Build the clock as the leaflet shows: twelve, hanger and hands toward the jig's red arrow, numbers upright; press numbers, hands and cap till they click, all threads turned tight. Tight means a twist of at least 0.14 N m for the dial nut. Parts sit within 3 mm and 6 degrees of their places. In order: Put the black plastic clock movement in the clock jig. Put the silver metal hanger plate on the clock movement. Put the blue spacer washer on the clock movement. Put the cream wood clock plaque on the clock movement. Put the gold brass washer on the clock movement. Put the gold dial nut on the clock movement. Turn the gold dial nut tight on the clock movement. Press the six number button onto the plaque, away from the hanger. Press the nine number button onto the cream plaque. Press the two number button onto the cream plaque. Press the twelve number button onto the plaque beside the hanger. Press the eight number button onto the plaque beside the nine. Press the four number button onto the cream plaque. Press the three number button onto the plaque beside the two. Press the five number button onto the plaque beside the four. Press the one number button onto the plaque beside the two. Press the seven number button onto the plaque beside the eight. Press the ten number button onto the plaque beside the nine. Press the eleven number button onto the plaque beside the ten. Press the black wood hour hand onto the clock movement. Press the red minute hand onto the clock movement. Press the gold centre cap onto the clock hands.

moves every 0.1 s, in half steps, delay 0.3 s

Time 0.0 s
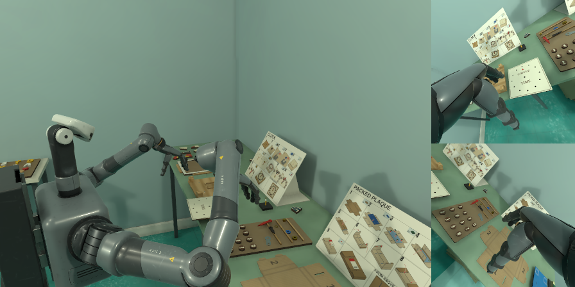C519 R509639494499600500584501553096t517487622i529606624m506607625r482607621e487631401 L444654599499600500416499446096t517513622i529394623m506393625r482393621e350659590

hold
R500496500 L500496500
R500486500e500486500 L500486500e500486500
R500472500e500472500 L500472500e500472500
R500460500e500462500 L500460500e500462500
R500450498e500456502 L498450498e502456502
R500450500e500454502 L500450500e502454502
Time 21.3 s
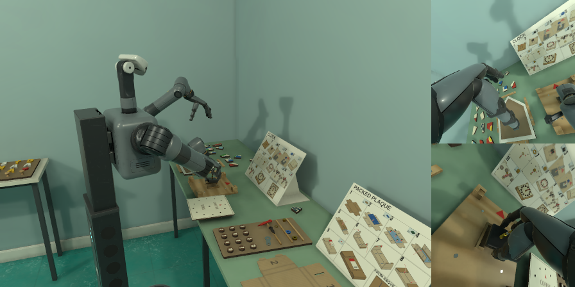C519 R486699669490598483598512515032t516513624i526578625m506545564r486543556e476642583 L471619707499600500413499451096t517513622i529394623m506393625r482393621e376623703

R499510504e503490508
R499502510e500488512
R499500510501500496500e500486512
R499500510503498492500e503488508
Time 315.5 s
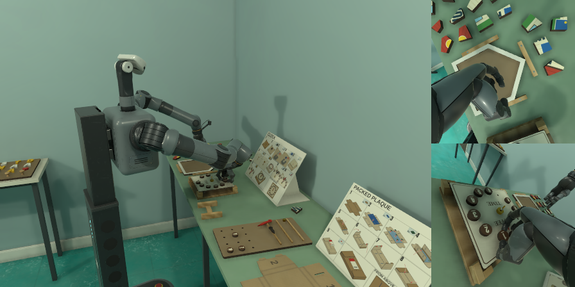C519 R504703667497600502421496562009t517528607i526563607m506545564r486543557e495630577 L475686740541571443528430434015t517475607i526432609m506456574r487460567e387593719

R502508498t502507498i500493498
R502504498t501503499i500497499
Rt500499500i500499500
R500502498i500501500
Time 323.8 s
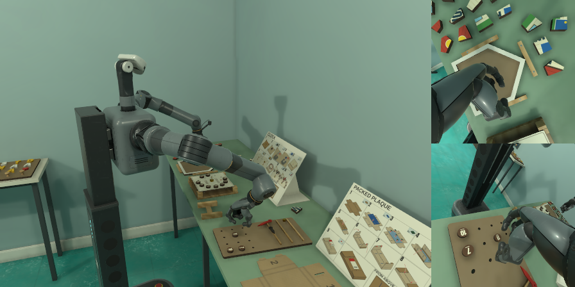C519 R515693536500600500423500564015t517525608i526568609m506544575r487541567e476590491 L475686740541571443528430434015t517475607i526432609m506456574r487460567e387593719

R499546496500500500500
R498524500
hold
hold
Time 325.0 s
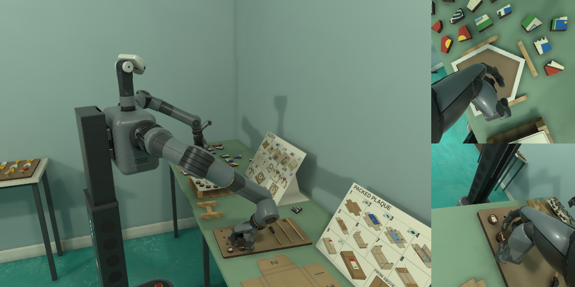C519 R516710528499600500424500565015t517525608i526568609m506544575r487541567e478602493 L475686740541571443528430434015t517475607i526432609m506456574r487460567e387593719

Rt501500500
Rt501503500i500498500
R500500500t500505500i499496500
R500496500
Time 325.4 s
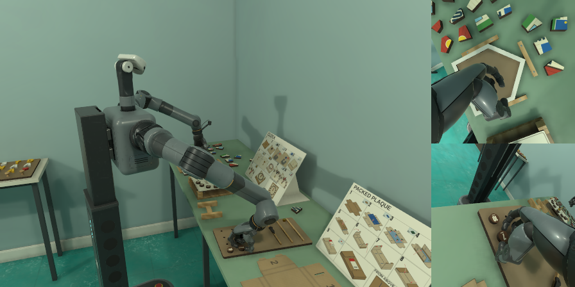C519 R516711528500600500424500565014t517525607i526567608m506544575r487541567e478602492 L475686740541571443528430434015t517475607i526432609m506456574r487460567e387593719

Rt500499500i500501500
Rt501501499i500499499m500500499r500500499
Rt501503498i500496498m500500497r500500497
Rt501505498i500494498
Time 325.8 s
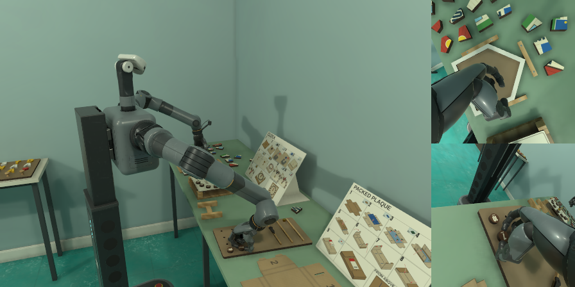C519 R516710528500600500424500565011t517527608i526565609m506544575r487541567e478602492 L475686740541571443528430434015t517475607i526432609m506456574r487460567e387593719

R498494500m500500497r500500497
R498484500t501506499i500494498m500500497r500500497
R500468500m500500497r500500497
R500450502m500500497r500500497
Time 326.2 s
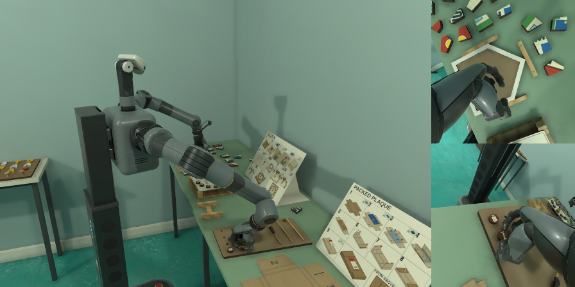C519 R516710528500600500424500565010t517527607i526564608m506544572r487541564e478601492 L475686740541571443528430434015t517475607i526432609m506456574r487460567e387593719

R493428519m500500497r500500497
R486418542
R474442576500498502500m500500497r500501497
R464474608
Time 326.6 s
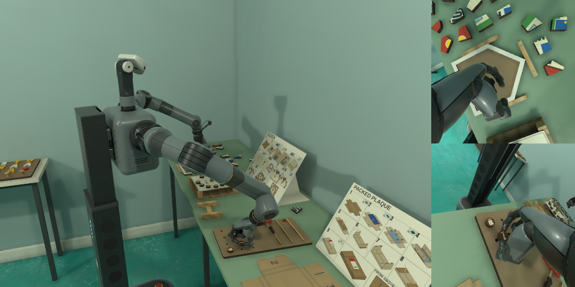C519 R516702528500600500424500565010t517528607i526564608m506544569r487541560e476593491 L475686740541571443528430434015t517475607i526432609m506456574r487460567e387593719

R460494623m500500497e517516510
R458500623m500501498r500501499e524524515
R458500623
R456500623502498502500
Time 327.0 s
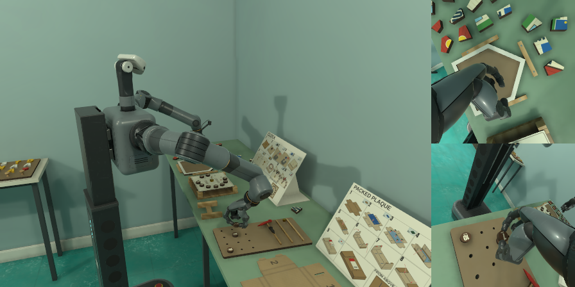C519 R510691547500600500424500565010t517528607i526564608m506544565r487542557e477591492 L475686740541571443528430434015t517475607i526432609m506456574r487460567e387593719

R458500623
R458500623
R458500623502500500500
R458500623
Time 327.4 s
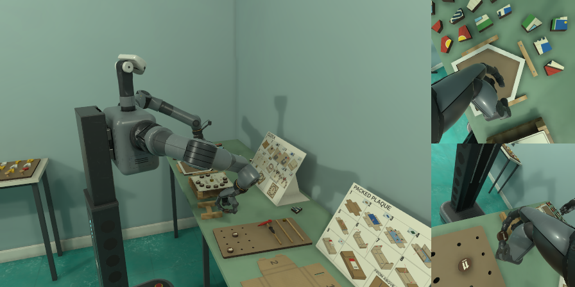C519 R501692574499600500423499564010t517528607i526564608m506545564r486542557e484601497 L475686740541571443528430434015t517475607i526432609m506456574r487460567e387593719

R456498623502498500500e540560571
R458498623e540552581
R458500623502500502500e535552590
R458500623502500502500e528550597
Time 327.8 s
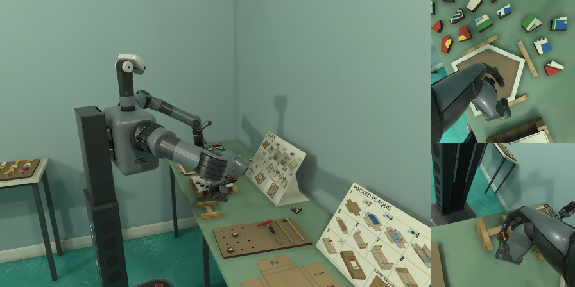C519 R492692601499600500422499563010t517528607i526564608m506545564r486542557e492615510 L475686740541571443528430434015t517475607i526432609m506456574r487460567e387593719

R460500621e522542602
R458500623e515536609
R458500623502498500500e507530612
R458500623e498524615
